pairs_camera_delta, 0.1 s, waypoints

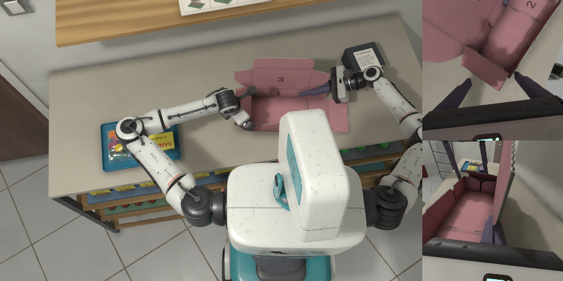R 349 -183 1515, -83 15 53, 6 -94 35, 2. L 107 -97 1465, 23 9 97, 62 75 -22, 126. Base. Camera 2240, -7 -38 -92

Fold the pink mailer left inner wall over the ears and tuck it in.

R: position x=-1 y=+3 z=+2 rotation rx=-0.4 ry=-0.2 rz=-0.8 grip=-2 | L: position x=-2 y=+3 z=+6 rotation rx=-1.8 ry=+3.4 rz=-3.1 grip=-1 | base forward=+0 left=+0 turn_left=+0.0
